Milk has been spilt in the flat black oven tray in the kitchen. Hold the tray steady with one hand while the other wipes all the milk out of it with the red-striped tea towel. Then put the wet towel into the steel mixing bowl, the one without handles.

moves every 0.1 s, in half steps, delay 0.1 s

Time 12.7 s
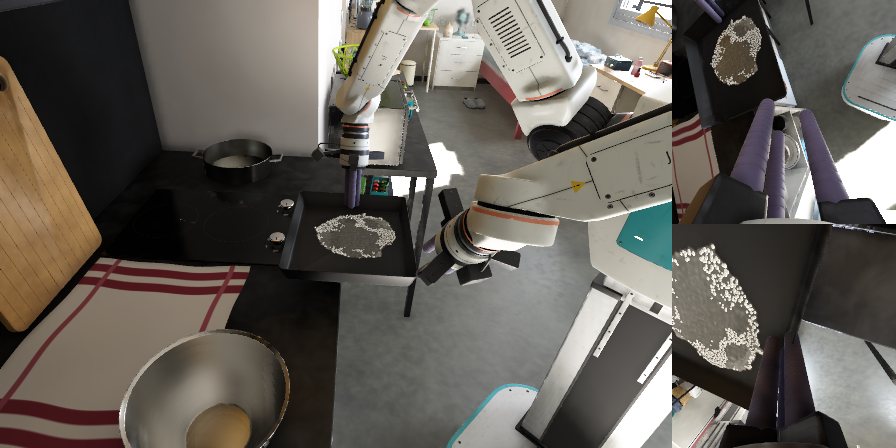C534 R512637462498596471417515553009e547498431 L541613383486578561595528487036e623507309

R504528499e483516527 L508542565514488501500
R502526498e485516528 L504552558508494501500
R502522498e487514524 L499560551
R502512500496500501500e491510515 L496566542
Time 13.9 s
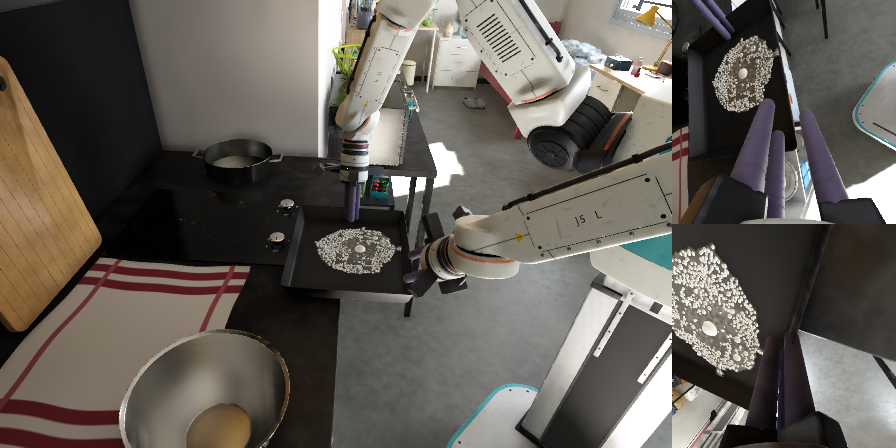C534 R512645462498596471417514553009e543502434 L540631400482573566596528494036e611521312

Re501500508
Re500500510
Re500500510
Re500500510
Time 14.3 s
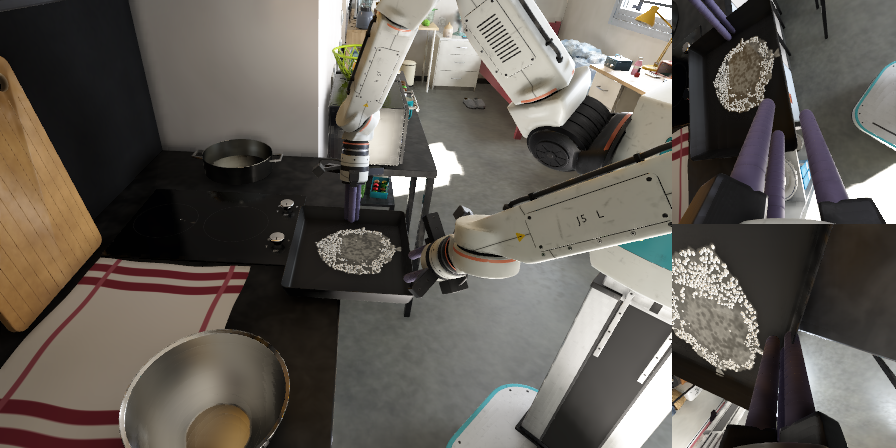C534 R512645462498596471417514553009e543502434 L541631400482573566596528494036e611521312

Re500500510
Re500500510
Re500500510
Re500500510 L504500501
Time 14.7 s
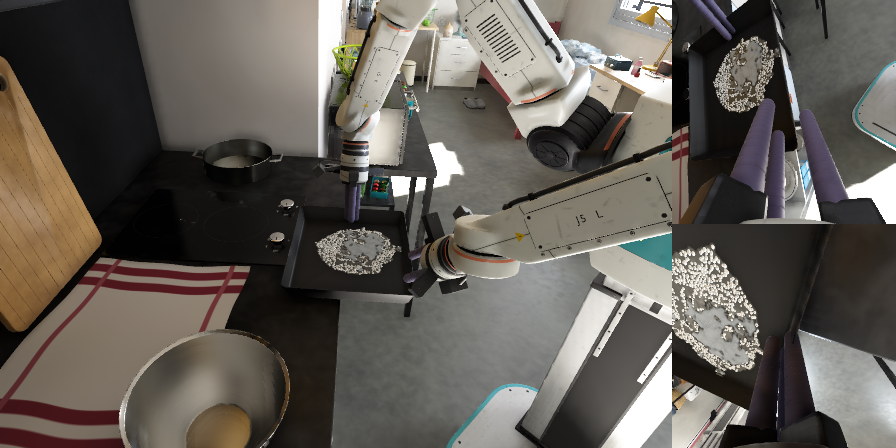C534 R512645462498596471417514553009e543502434 L541631400482573566596528494036e611521312

Re500500510 L501512506
Re500500510 L497524514e480528509
Re500500510 L497530518e477536504
Re500500510 L497530516e478538500
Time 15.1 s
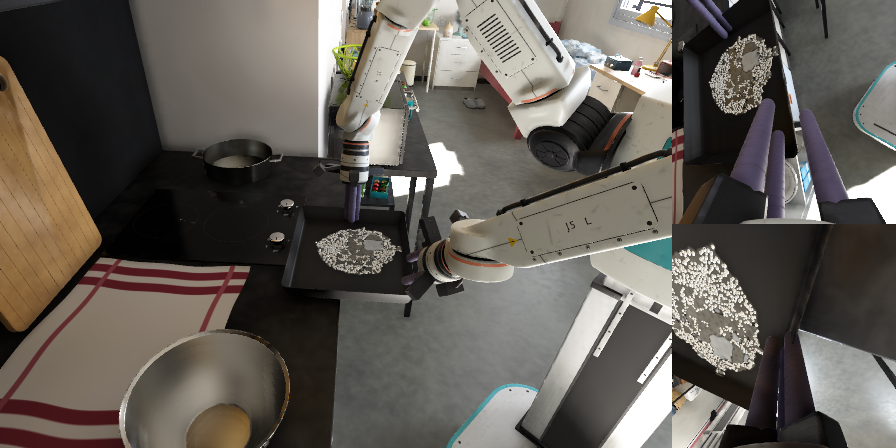C534 R512645462498596471417514553009e543502434 L540635402482573566596528494036e609523312

Re500500510 L497530514e480540500
Re500500510 L499528514e482538501
Re500500510 L500516510e487524504
Re500500510 Le495510505
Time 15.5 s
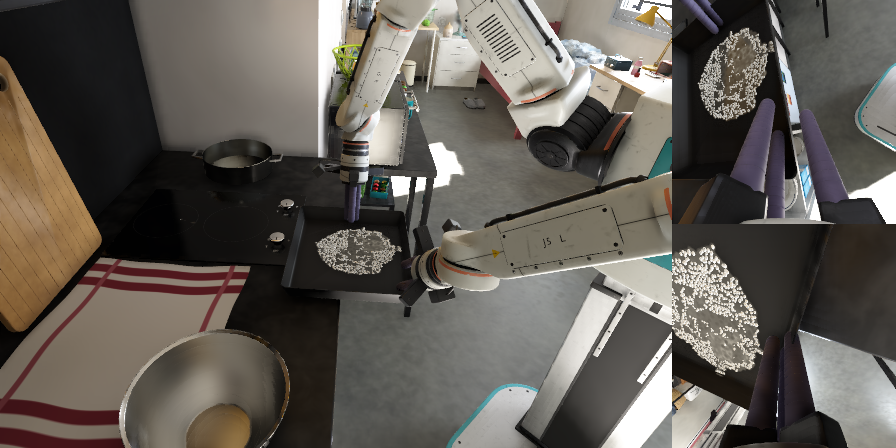C534 R512645462498596471417514553009e543502434 L539642406482573566596528494036e605532312

Re498502512
Re500502510
Re501502508
Re501502508
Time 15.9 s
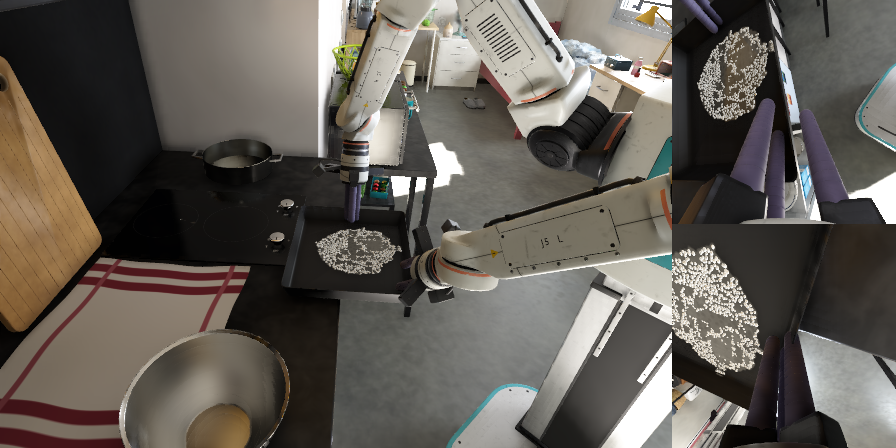C534 R512645462498596471417514553009e543502435 L539642406482573566596528494036e605532312

Re501502508
Re501502508
Re501502508
Re501502508
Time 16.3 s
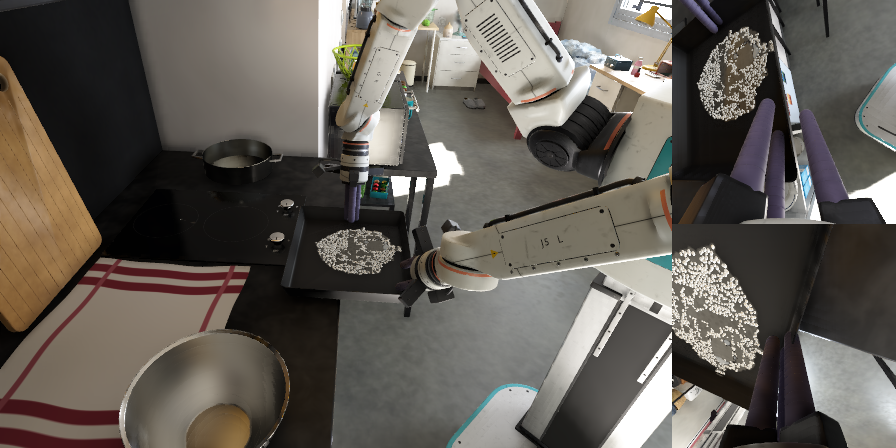C534 R512645462498596471417514553009e543502435 L539642406482573566596528494036e605532312

Re501502508 L504498499500500500464
Re501502508 L502500498
Re501502508
Re501502508
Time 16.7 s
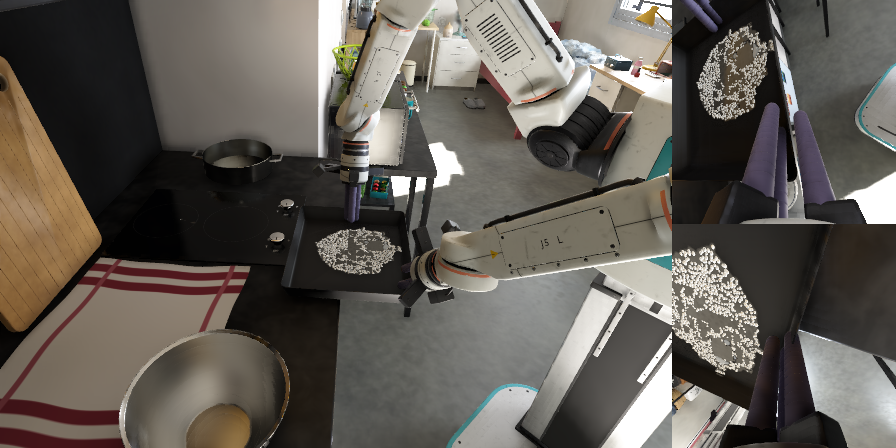C534 R512645462498596471417514553009e543502435 L538642406482573566596528494008e605532312

Re501502508
Re501502508
Re501502508
R502494498496498499500e500500510
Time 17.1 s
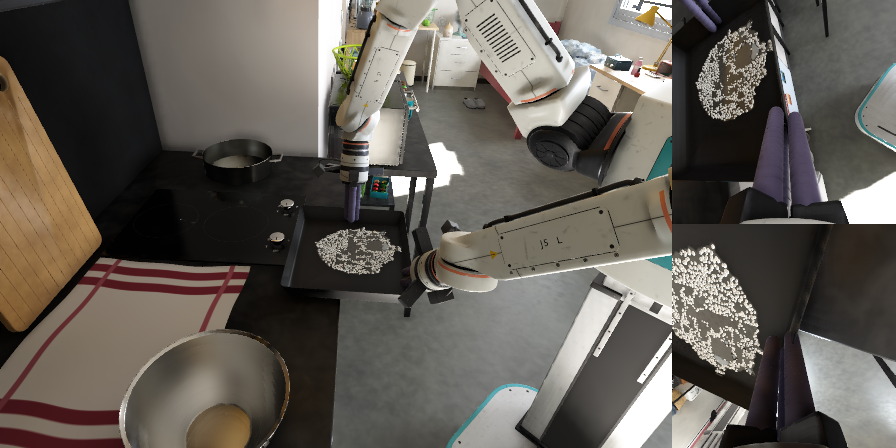C534 R512645462498596471417514553009e543502435 L538642406483573566596528494008e605532312

Re498502510
hold
R504496499
hold
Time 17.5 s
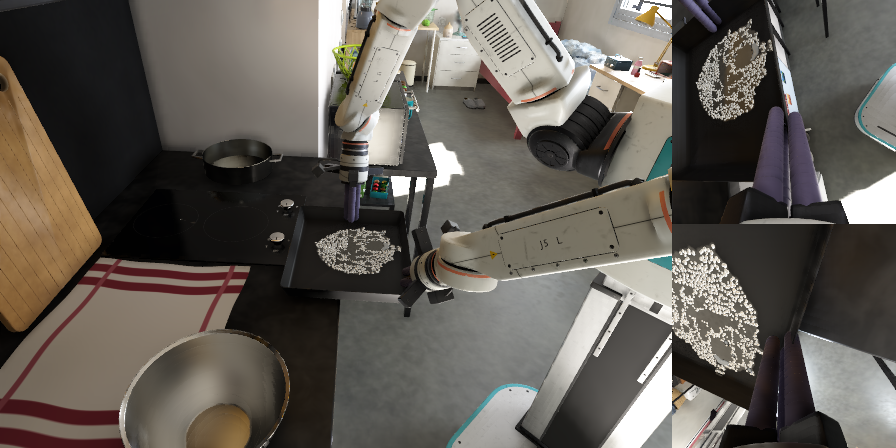C534 R512645462498596472416514553009e543502435 L539642406483573566596528494008e605532312

hold
hold
hold
R502496498500500500521
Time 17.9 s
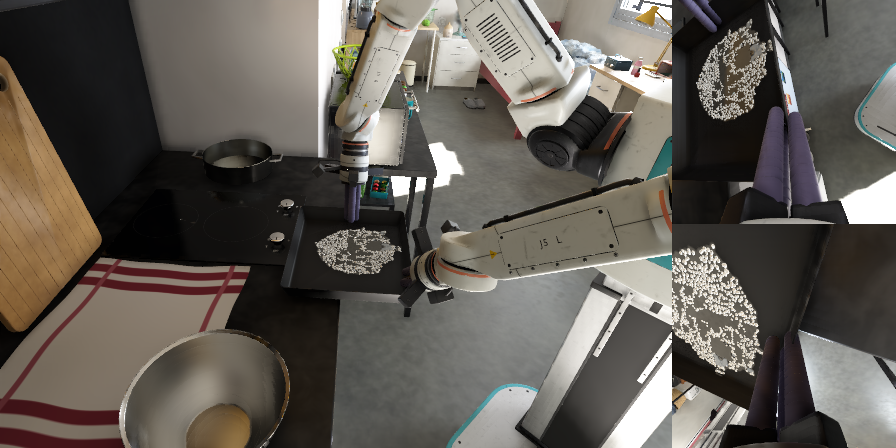C534 R512645462498596471416514553009e543502435 L538642406483573566596528494008e605532312

hold
hold
R504498499
R504498501
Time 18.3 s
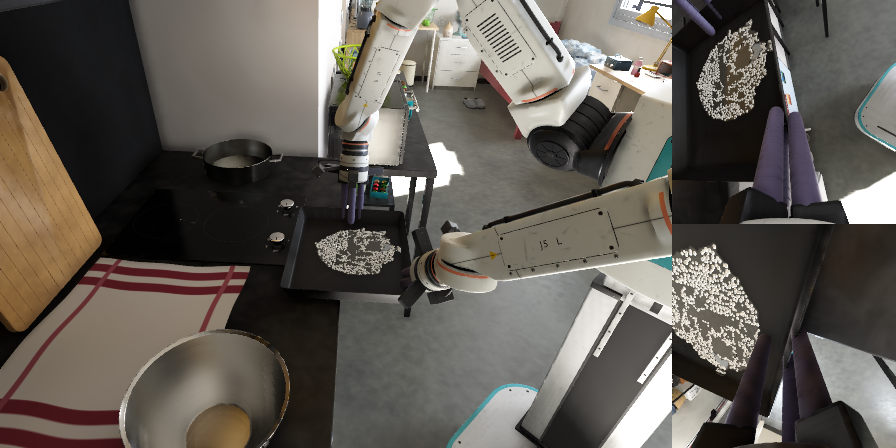C534 R512645462498596472417514553030e543502435 L538643406483573566596528494008e605532312

R503472507
R503438515
R491426502502500500500
R474434477504502501500
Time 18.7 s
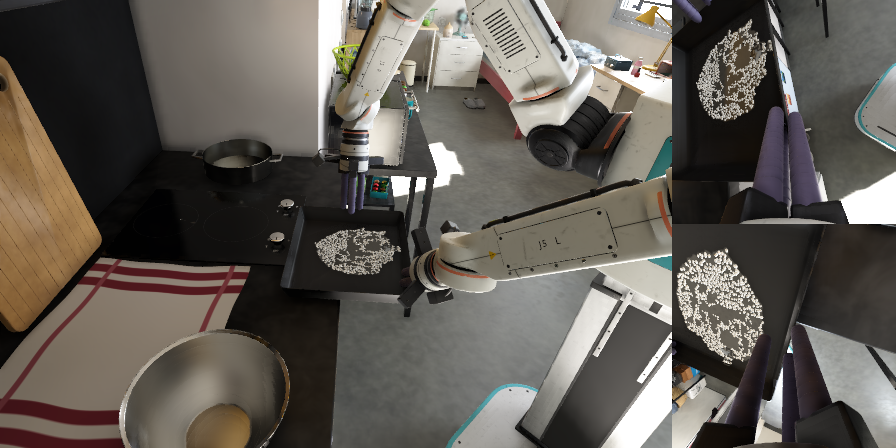C534 R511635463498596472417514553030e548497431 L538643406483573566596528494008e605532312

R456450453504504499500
R443466437507506497500e498502433
R438476428506506499500e493508428
R437476425506506499500e496510434
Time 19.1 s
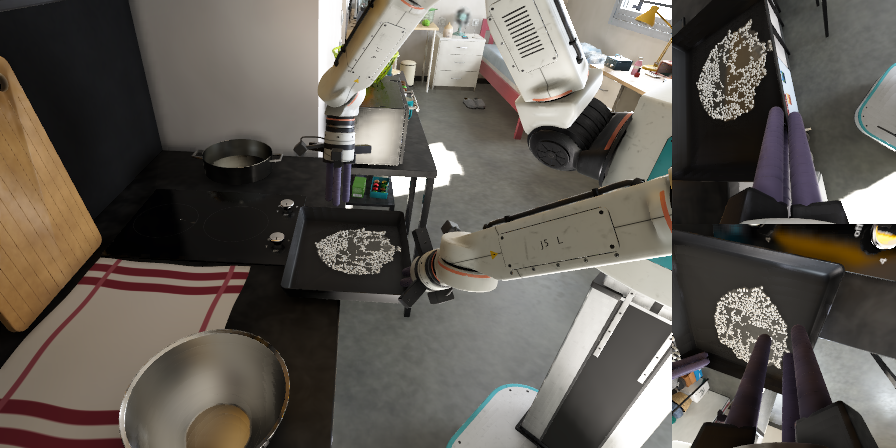C534 R501627452498597476419512557030e550495420 L539643406483573566596528494008e605532312

R438474426506506499500e497512440
R440476428506506499500e494516442
R438480428506506501500e492522444
R437484425506506501500e487526447
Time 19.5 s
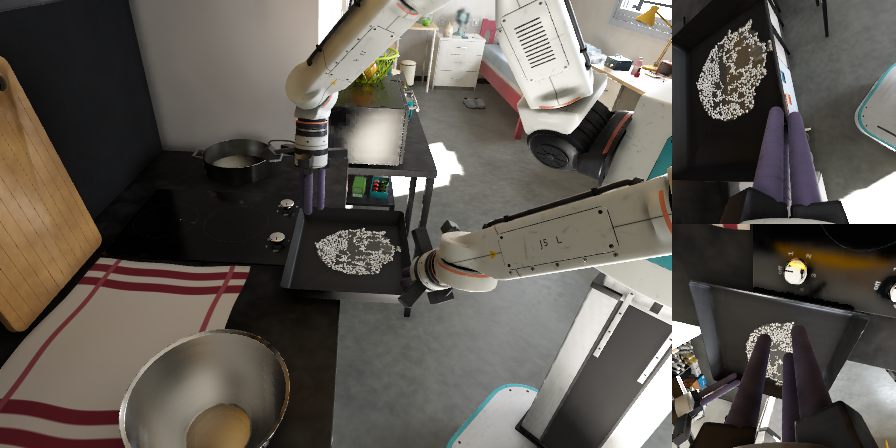C534 R484622434498598482422510562030e550498402 L539643406483573566596528494008e605532312

R437488423506506499500e485530450
R437492423506506499500e482534454
R437498425504506501500e477540459
R437502425504506501500e474544463
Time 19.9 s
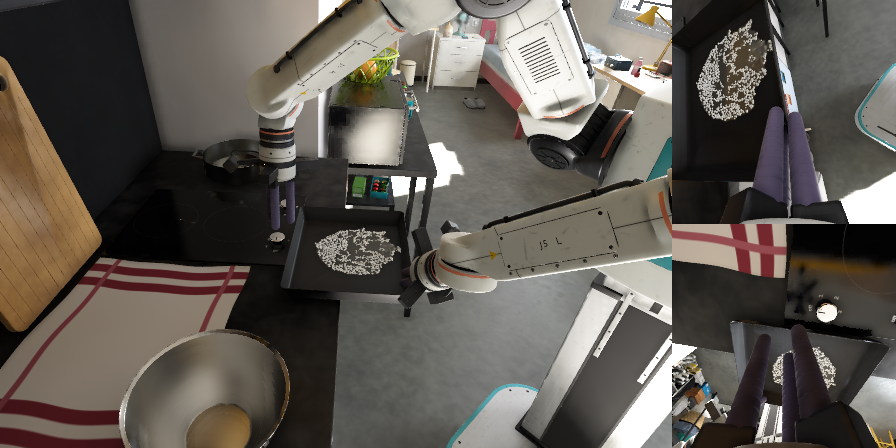C534 R469621417499599487425507566030e547505391 L538643406483573566596528494008e605532312

R438508428506506501500e472548466 L504496501
R438512426506506501500e469552470
R438516428504504501500e464558473
R440520428504504501500e462564477
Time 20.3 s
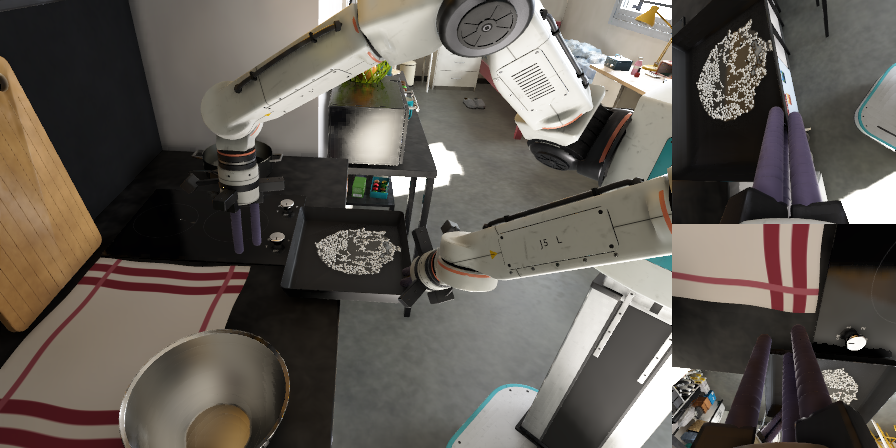C534 R455625401499600492428505569030e541516384 L539642406483573566596528494008e605532312

R440524428506506501500e459570482
R438526428506506501500e460576486
R441526432504504501500e459580492
R447524437504504501500
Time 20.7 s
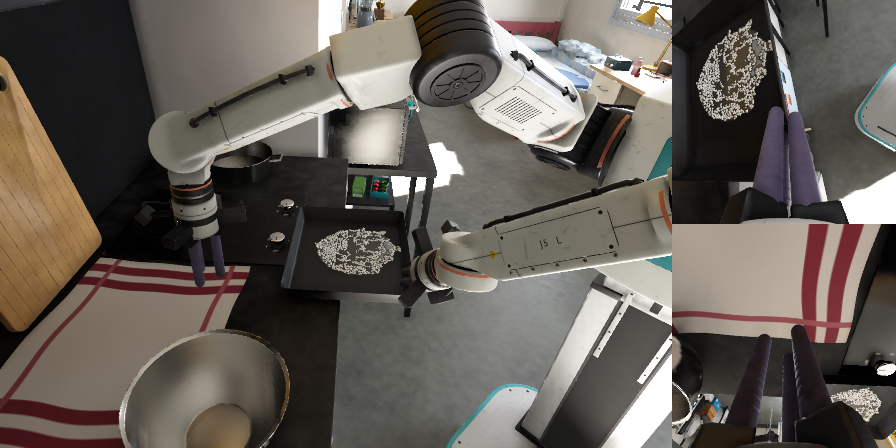C534 R440631385500600497430503572030e533531380 L538643406483573566596528494008e605532312

R453520445504504501500
R462516454
R468512462502502502500
R470510466502504502500
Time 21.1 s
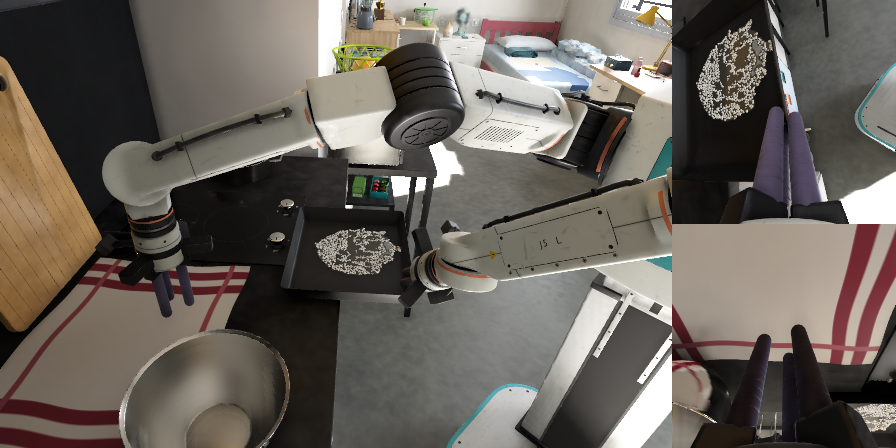C534 R432635375501600499432501573030e528542382 L538643406483573566596528494008e605532312

R479508472
hold
hold
hold
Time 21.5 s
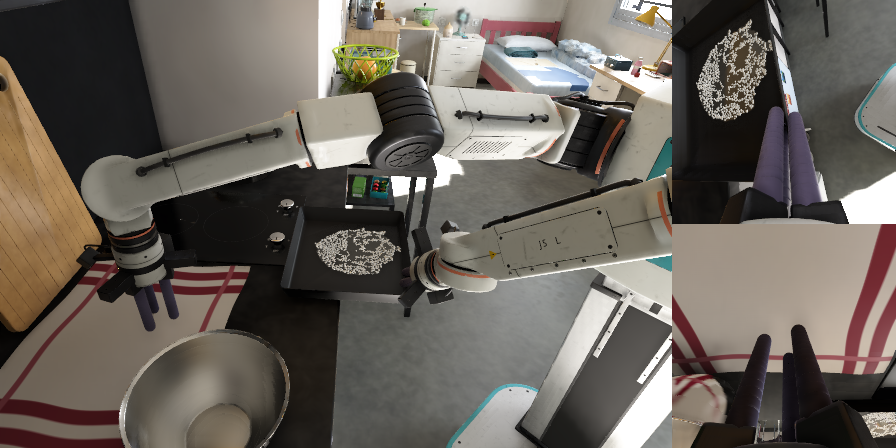C534 R427637370500600500433500574030e524552385 L538643406483573566596528494008e605532312

hold
hold
hold
R508498501
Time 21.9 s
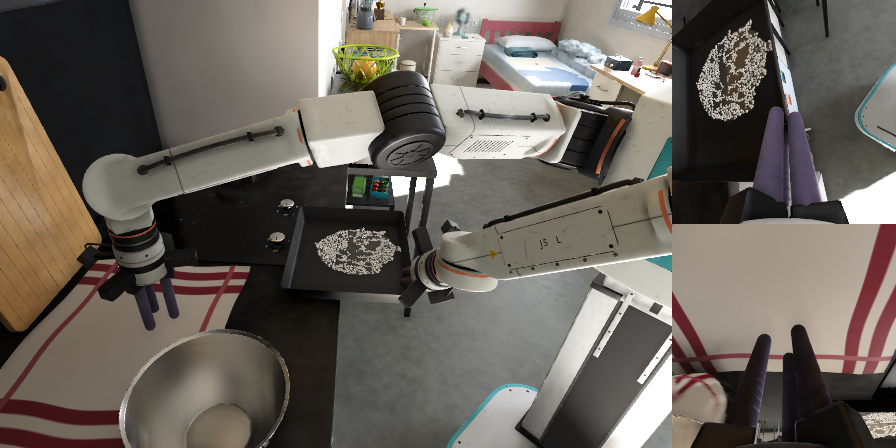C534 R427637370500600500433500574030e524551385 L539643406483573566596528494008e605532312

R508496503
hold
hold
hold
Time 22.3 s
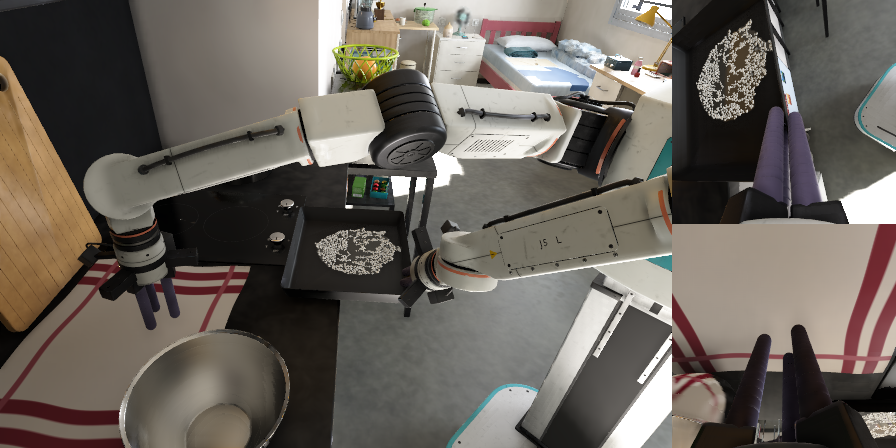C534 R428637371500600500433500574030e524551384 L539643406483573566596528494008e605532312

R506506499502500500540
R506514499502500500540
R504516499500500500540
R504516499498500500540
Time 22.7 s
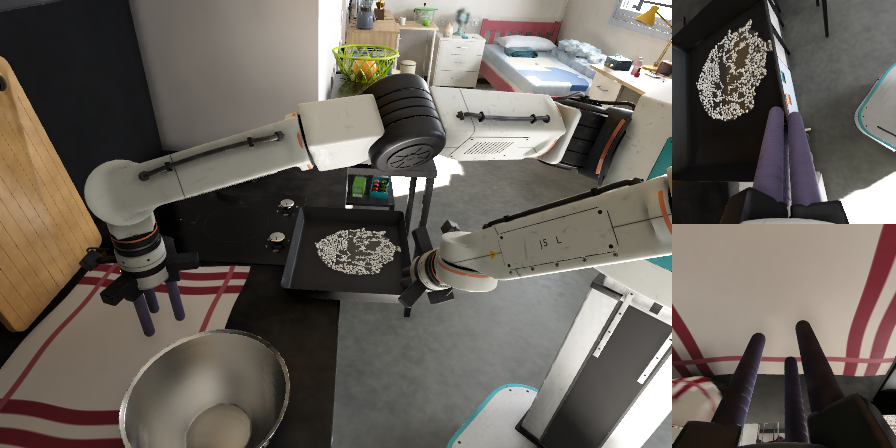C534 R428639371500600500433500574057e524552384 L539643406483573566596528494008e605532312

R506516501500500500540
R506516501500500500540
R504516499500500502527
R504516499
